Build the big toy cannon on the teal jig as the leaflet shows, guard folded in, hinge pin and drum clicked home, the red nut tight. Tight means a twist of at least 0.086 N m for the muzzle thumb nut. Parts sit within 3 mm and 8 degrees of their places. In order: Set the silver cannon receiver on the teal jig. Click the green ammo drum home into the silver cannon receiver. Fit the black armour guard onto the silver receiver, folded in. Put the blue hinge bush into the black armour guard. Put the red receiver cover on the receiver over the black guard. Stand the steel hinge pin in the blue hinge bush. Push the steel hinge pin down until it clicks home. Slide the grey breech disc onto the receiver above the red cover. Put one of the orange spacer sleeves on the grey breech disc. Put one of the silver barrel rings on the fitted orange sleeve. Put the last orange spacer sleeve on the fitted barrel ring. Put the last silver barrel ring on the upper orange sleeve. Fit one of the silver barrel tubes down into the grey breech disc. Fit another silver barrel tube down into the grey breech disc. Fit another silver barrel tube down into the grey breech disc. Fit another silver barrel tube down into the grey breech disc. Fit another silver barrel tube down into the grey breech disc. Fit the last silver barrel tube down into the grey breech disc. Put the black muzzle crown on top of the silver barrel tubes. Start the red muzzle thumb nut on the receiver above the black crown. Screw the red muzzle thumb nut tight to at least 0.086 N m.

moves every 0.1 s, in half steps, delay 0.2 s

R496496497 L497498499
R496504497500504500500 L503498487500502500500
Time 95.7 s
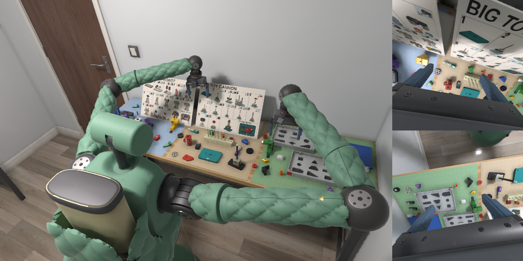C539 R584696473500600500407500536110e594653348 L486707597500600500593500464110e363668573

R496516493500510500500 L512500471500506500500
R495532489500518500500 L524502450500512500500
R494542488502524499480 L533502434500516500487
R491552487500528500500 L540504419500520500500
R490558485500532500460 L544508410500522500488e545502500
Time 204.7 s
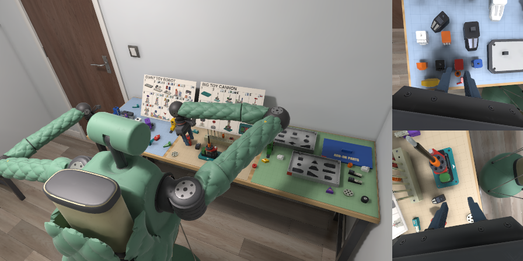C539 R468738525522597489456500410047e578680485 L323753592523594526575500434029e234715478

R426546509493500486500e390466574
R445556506495500489500e411496559
R459558503498500492500e434524547
R478554500498500496500e458536533
R490540498499500498500
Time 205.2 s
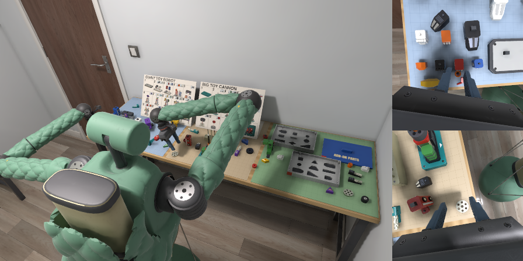C539 R449749529535592483456500410054e550668506 L323754592523594526575500434029e234714478

R496520497
hold
hold
hold
hold
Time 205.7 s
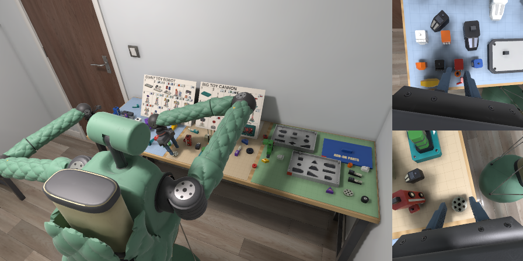C539 R446757529537591482456500410054e545673511 L323753592523594526575500434029e234714478

hold
L503496496
R501498497 L504496495
hold
L502496499
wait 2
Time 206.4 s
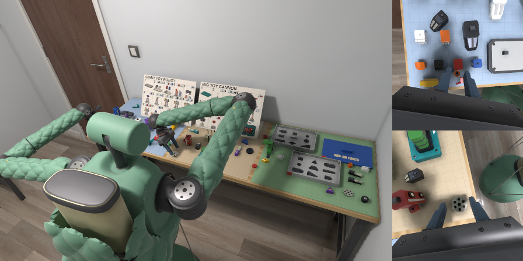C539 R446757529537591482456500410054e545673511 L323753591523594526575500434029e234714478

R503512496
R503524496
R503528496
R501522497
R501512497
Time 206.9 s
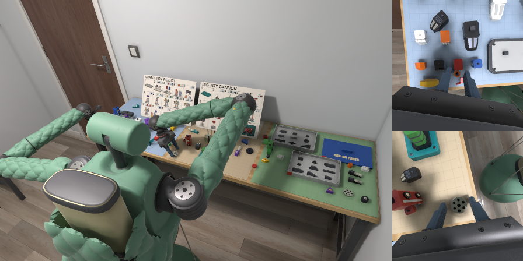C539 R446760529537591482456500410054e545675511 L323753592523594526575500434029e234713478

hold
R501498497
R501498497500500500480
hold
hold
hold
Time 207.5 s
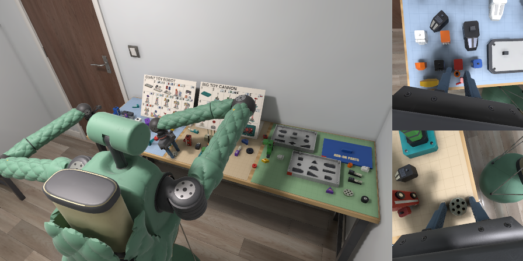C539 R446763529537591482456500410052e545677512 L323753592523594526575500434029e234713478

R502494499
R502480499
R501462497
R509442495500496500500e506466490
R522426495500492500500e515456481
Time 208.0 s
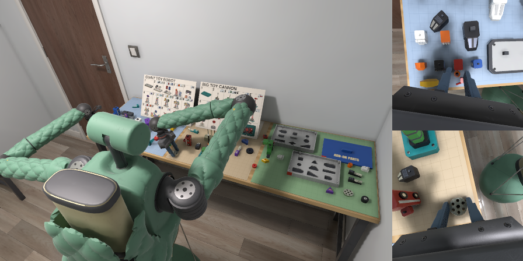C539 R447761529537591482456500410040e545676512 L323753592523594526575500434029e234713478

R541420492500486500500e534458469
R559422492500480500500e543450458
R573426490499476498500e545418443
R578432489499474498500e549422437
R580436489500472500500e560454433
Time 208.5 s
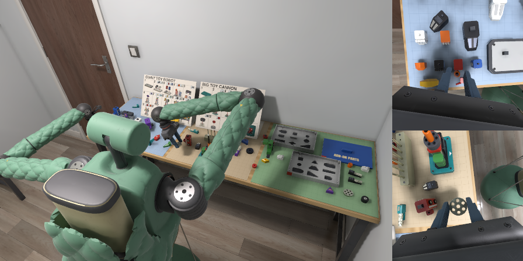C539 R457741527538591487468500405040e553664503 L323753592523594526575500434029e234714478

R584440489500470500500e570478431
R585440490500472500500e564476427
R584440489499472498500e554448416
R584440489499470498500e553450410
R580444489500470500500e557478413
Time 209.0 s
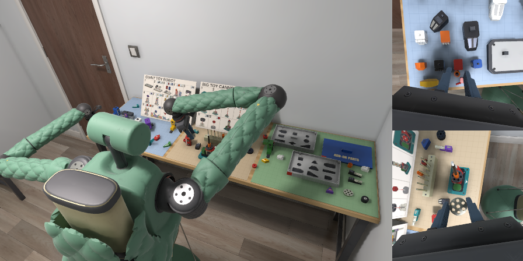C539 R479725524540591498494500400040e570650482 L323753592523594526575500434029e234714478

R575460489500474500500e557506426 L501496497
R565480491500478500500e547516442
R540502495500486500500
R518520495
R504518498
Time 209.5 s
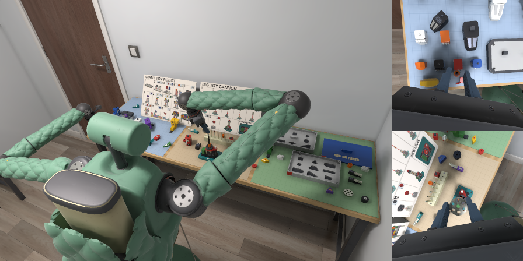C539 R498715521540592507518500402040e584644458 L323753591523594526575500434029e234714478

R502504499502500499500
R501498497
hold
hold
R503504496
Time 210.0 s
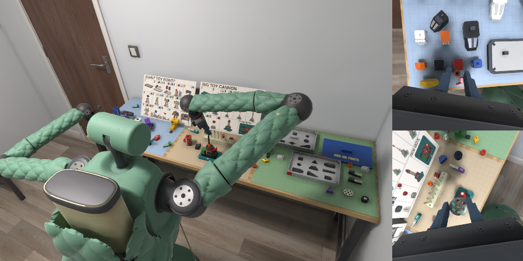C539 R499718521540591508520500402040e586646457 L323753591523594526575500434029e234714478

R502508495
R502506495
R503502496
R503504496
R501508497
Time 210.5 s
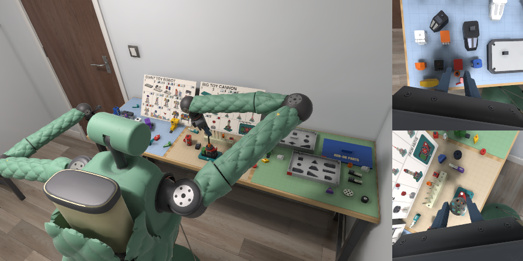C539 R499720520540591508519500402040e587647457 L323753592523594526575500434029e234714478

R501510497
R501508497
R501508497
R501508497
R501508497
